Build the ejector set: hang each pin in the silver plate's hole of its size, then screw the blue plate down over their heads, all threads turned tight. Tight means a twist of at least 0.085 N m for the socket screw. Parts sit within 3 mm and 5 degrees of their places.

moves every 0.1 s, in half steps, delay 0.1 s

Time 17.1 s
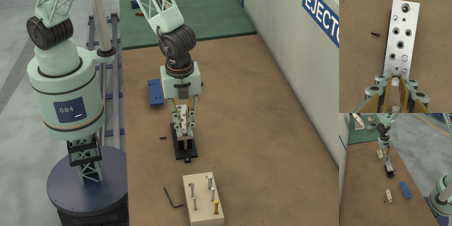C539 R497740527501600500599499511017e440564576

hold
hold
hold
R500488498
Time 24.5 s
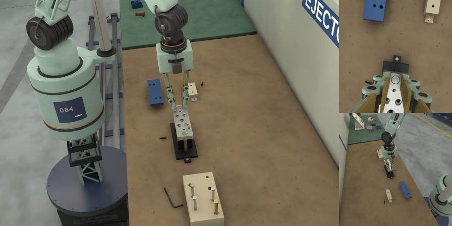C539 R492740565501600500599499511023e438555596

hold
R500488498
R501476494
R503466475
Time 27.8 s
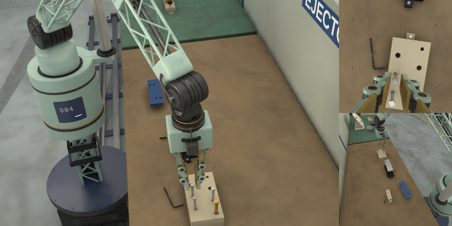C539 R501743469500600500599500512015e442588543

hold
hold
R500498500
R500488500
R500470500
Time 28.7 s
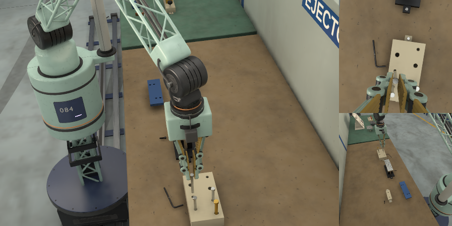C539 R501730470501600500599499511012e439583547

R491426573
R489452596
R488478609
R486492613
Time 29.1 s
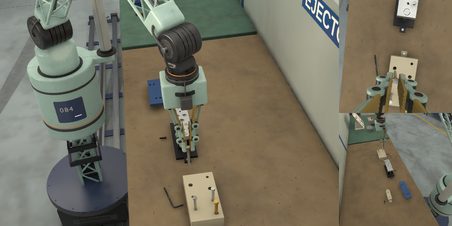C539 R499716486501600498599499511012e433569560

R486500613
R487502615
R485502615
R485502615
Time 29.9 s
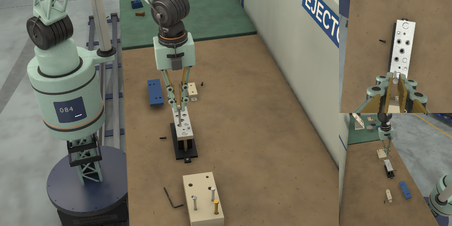C539 R493716533501600498599500511012e426552589

R495526527
R498518509504500501500
R500510502
R502504500
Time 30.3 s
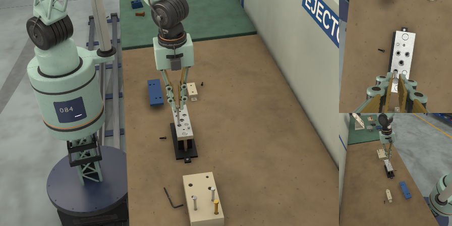C539 R492721539500600500599500511012e427551591

hold
hold
R498508500500500498500
R498514500
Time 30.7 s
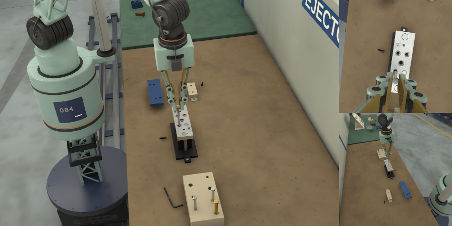C539 R492721539500600500599500511012e428552590

R500520500
R500526500
R500544500
R500560500
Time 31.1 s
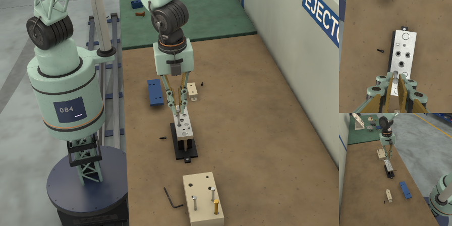C539 R492726539501600500599499511012e429553588

R500562500
R500554500
R500536500
R500522500500500498510
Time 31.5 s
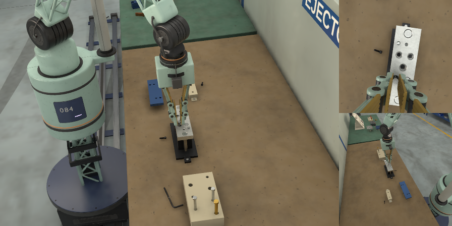C539 R492738539500600500599499511012e436559583

R500508500500500498508
hold
hold
hold
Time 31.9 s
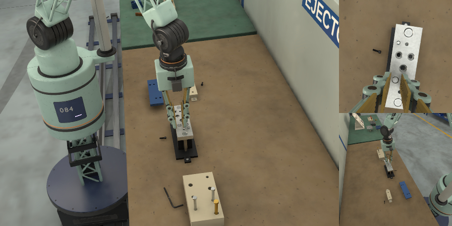C539 R492740539501600500599499511022e437560582

hold
hold
hold
hold
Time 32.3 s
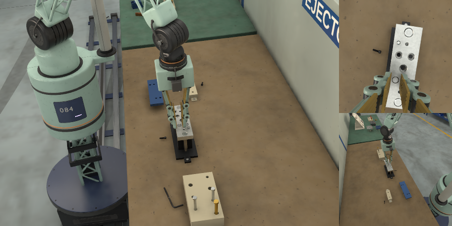C539 R492740539501600500599499511020e437560582

hold
R500488498
R503474493500500502503
R509462472
R518464447
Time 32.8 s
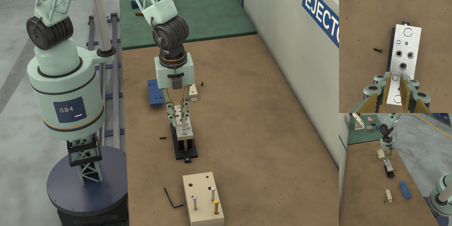C539 R492736538501600500599499511022e436559583

R524478419
R533494401
R537504390
R535504391
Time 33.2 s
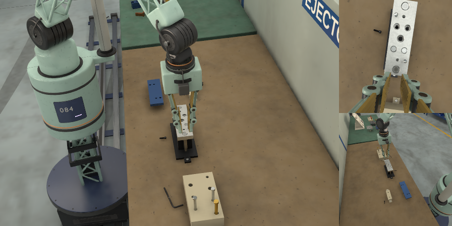C539 R498732520500600501599500512023e436562576

R535502393
R537502392
R537502390
R537502390
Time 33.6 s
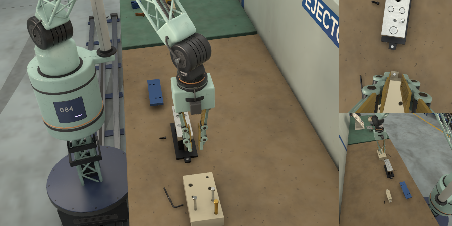C539 R506732497500600502599500512023e441572563

R535504391
R535506393496500499500
R534520399
R529534412
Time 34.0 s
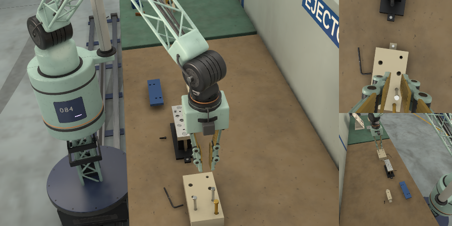C539 R513733475499600502599501511023e446585550

R519546441
R510546471
R505534493
R502520498
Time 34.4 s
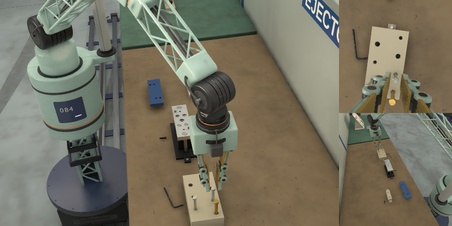C539 R516741464499600502599500511023e450598540

hold
hold
hold
R500500500498500500484
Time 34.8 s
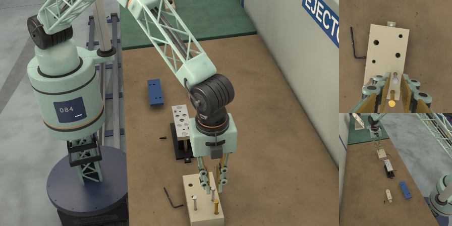C539 R516743464500600500599500511023e451598540

hold
hold
hold
hold
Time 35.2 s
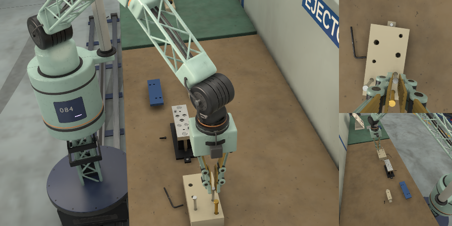C539 R516743464500600500599500511012e451597541

R500488500
R500472502
R498446502
R499426506
R496410519
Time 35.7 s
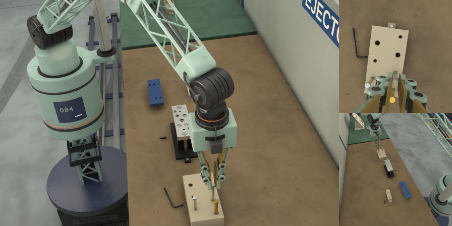C539 R516737464500600499599500511012e449594543

R492406540
R485424566
R481448588
R478476602
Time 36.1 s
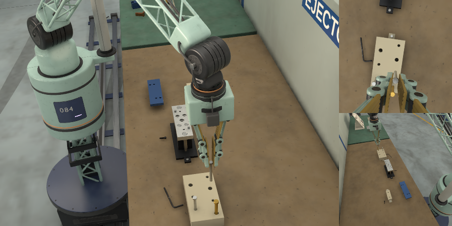C539 R515719472501600499599499511012e444582552

R477490607
R475498609
R475500609
R475500609
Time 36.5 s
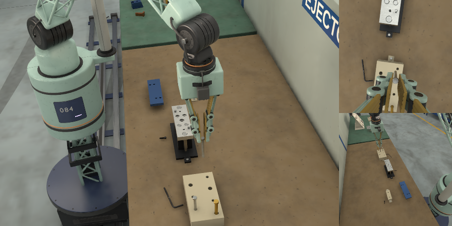C539 R510716494501600498599500511011e438568567

R475500609
R475500609
R477500609
R477502609
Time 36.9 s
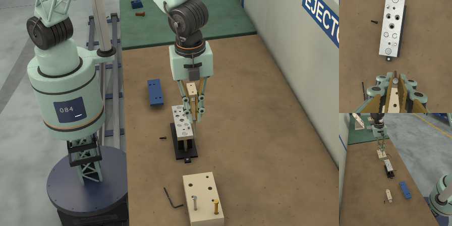C539 R505715518501600498599500511011e434558581

R475502609
R475502605
R478506601
R483516579
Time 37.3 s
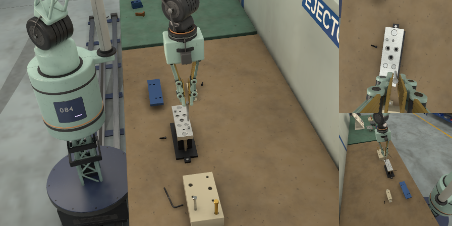C539 R500716541501600498599500511011e429551594

R490526553
R495526526
R498518509
R500508500
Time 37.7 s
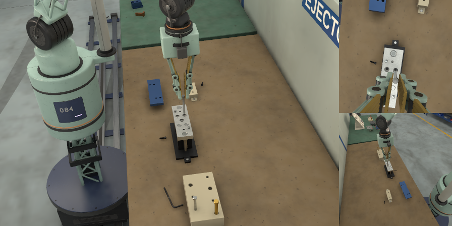C539 R497720553500600499599500511011e429550599

hold
hold
hold
R500508498
R500516498500500498500
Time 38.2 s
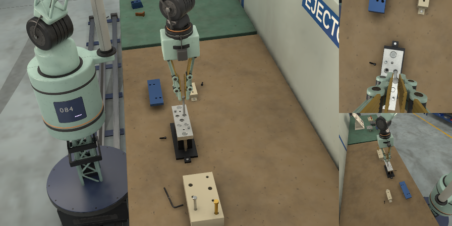C539 R497721553500600500599500511011e430550598

R500522498
R500524500
R500542500
R500560500
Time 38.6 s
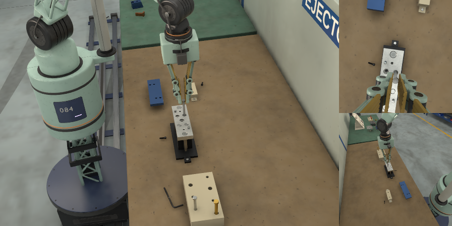C539 R497725553501600500599499511012e432552596

R500564500
R500552500
R500536500
R500522500500500500510
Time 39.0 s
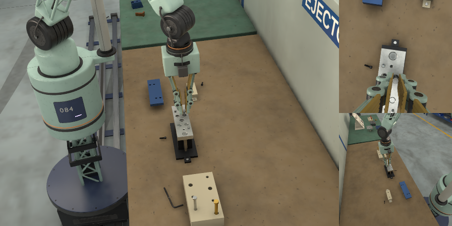C539 R497737553500600500599500511012e439557591

R498510500500500500508
hold
hold
R500500500
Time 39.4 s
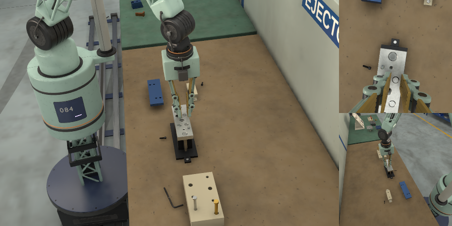C539 R497740553500600500599500511020e441558590

hold
hold
hold
R500488498
R501476494500500500503
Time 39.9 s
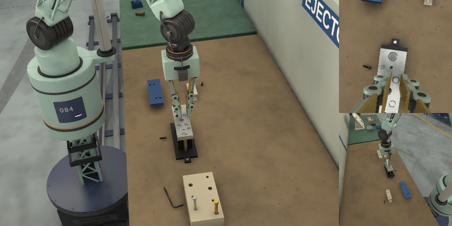C539 R497740553500600500599500511020e441558590

R501464475
R504464450
R504476422
R507492403
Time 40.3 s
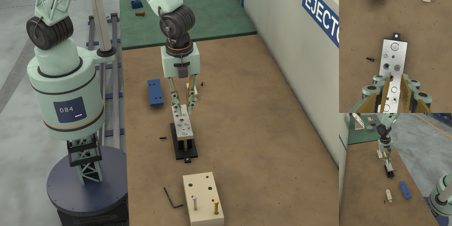C539 R497733546501600500599499512023e437556590

R507502392
R506502391
R506500391
R506502391
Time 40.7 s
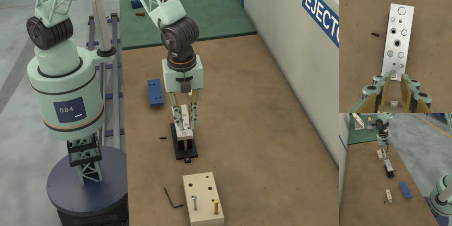C539 R499732523500600501599500511023e437562578

R506502391
R506502391
R506502391
R506502391
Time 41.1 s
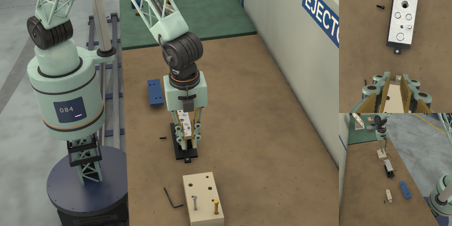C539 R500732500500600502599500511023e438569565

R506502391
R506502391
R506502391
R507506392
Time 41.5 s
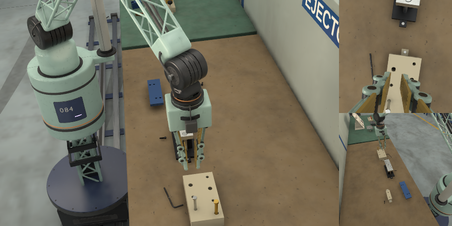C539 R501732477500600502599500511023e439579552

R506522401
R506538417
R504544448
R501540477
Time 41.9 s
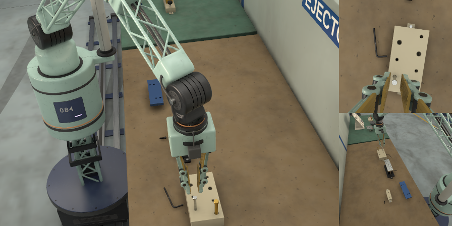C539 R502737458500600502599500511023e441591539

R501530494
R502520500496500501500
R500508502
hold
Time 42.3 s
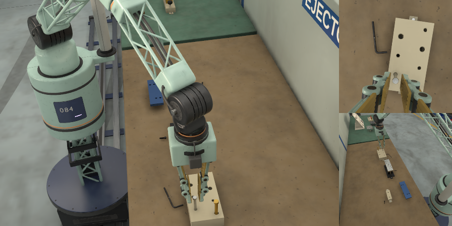C539 R502743456500600501599500511023e443596536

hold
hold
R500500500500500500484
hold
hold
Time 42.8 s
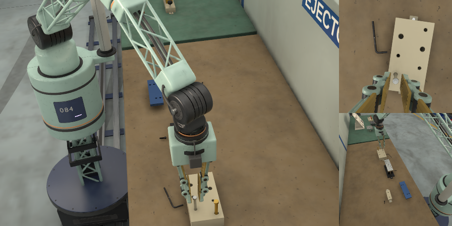C539 R502743456500600500599500511023e443595536

hold
hold
hold
R500498500
R500488500
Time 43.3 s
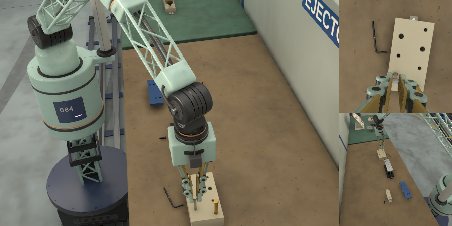C539 R502743456500600500599500511011e443595536

R500474500
R500450500
R501430504
R499414516
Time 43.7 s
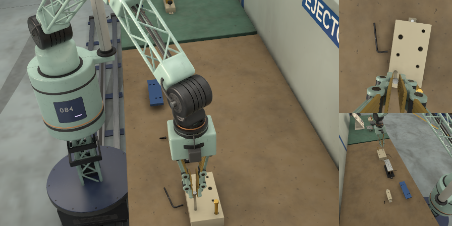C539 R502735456500600500599500511011e441593538

R497410533
R492422561
R490442582
R489470598
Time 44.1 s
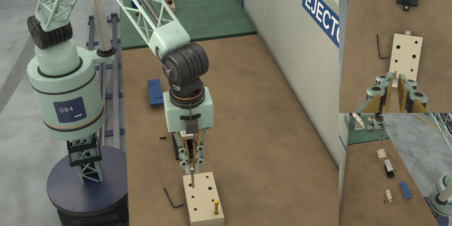C539 R501718466501600499599500511011e437581547

R488486602
R487498605
R487500607
R487500607
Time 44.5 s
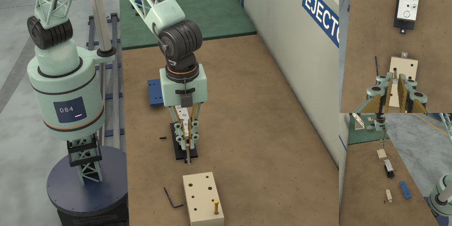C539 R498716487500600498599500511011e433568562

R487500607
R487500605
R487500605
R487500607
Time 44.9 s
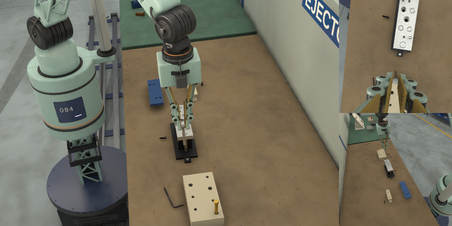C539 R496716510500600498599500511011e430559575

R487500607
R487500607
R487502607
R489504604
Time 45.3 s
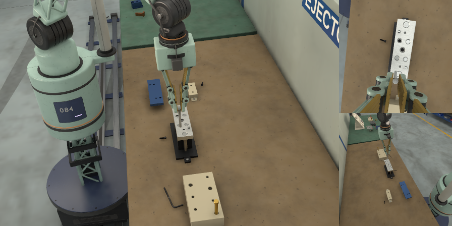C539 R493716533500600498599500511011e426552588

R489506596
R491516573
R495524546
R498524521
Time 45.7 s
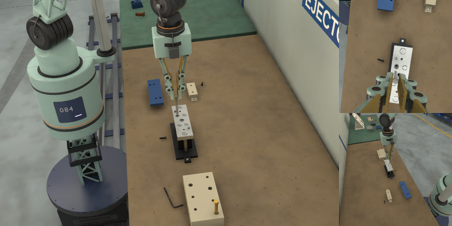C539 R491718551500600498599500512011e424548598

R499518506
hold
hold
hold
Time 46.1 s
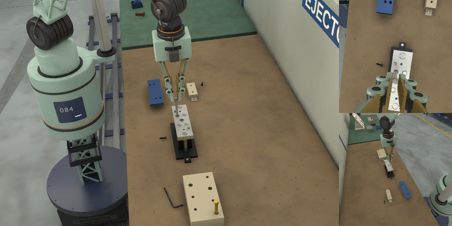C539 R490721552500600500599500511011e426549598

R502500500
hold
hold
R500506500
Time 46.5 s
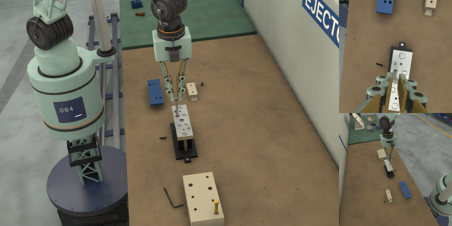C539 R491721552500600500599500511011e426549598

R500514500498500498500
R500522500
R498526502
R500544500
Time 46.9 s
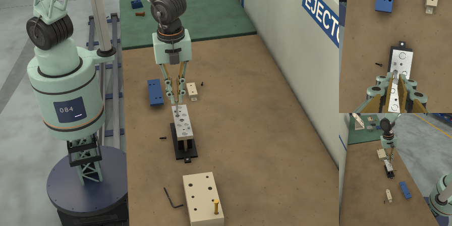C539 R491724552500600499599500511012e427549597

R500560500
R500564498
R500552500500500500500
R500534500
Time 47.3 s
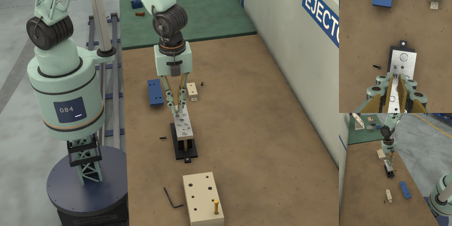C539 R491736552500600499599500511011e434554592

R500522500500500500510
R498510500500500500508
R500502500
hold
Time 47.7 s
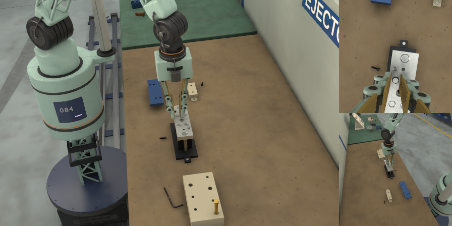C539 R491740552500600500599500511021e438557590

hold
hold
hold
hold
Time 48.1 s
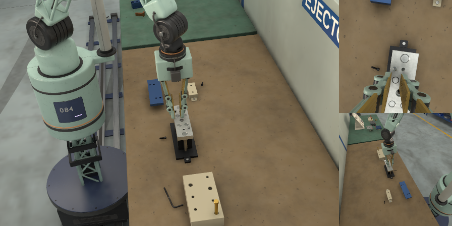C539 R491740552500600500599500511020e438557590

hold
R500488498
R503474493500500500505
R509462472
